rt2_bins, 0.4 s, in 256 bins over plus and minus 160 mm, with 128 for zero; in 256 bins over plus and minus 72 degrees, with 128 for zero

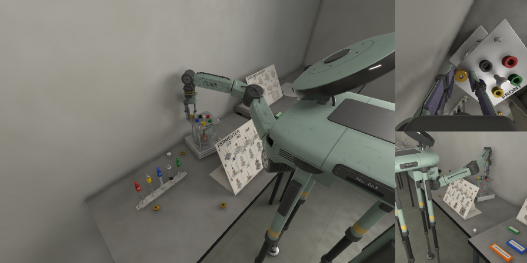R 810 -9 232, 0 0 -100, -85 -52 0, 32. Base. Camera 31 601 862, 61 -51 -61, -67 -74 -4

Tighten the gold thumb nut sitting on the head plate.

0 128 128 128 128 128 209 187 128 128 128
